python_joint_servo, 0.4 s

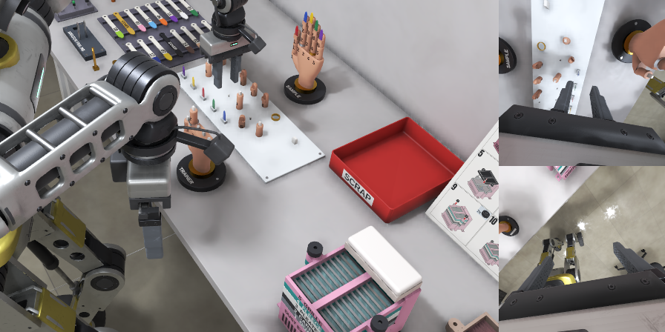R joints -6 123 37 121 -48 95 -135, 296 -274 1157, 0 0 -100, 0 -100 0, 110. L joints 108 56 -115 104 -82 79 -18, 437 272 949, 0 -1 -100, -89 -46 1, 32. Torso joints 407. Base. Camera 334 -767 1758, 11 68 -72, 99 -10 6
right.servo_j([-0.106, 2.138, 0.639, 2.109, -0.831, 1.652, -2.351])
right.gripper.move(0.110)
left.servo_j([1.893, 0.985, -1.999, 1.821, -1.427, 1.374, -0.314])
left.gripper.move(0.032)
torso.move(0.407)
base.move(0.000, 0.000, 0.000)

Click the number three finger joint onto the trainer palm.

right.servo_j([-0.106, 2.138, 0.639, 2.110, -0.831, 1.651, -2.350])
left.servo_j([1.790, 0.976, -2.067, 1.594, -1.449, 1.250, -0.531])
